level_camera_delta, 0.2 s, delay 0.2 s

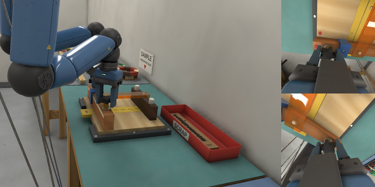R -92 334 824, 0 100 0, 91 0 -41, 48. L -174 334 1039, 0 100 0, 31 0 -95, 47. Base. Camera 1326, 3 33 94, 100 -10 0

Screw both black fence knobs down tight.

R501500501499603499486 L500500501499602501486 B500500500
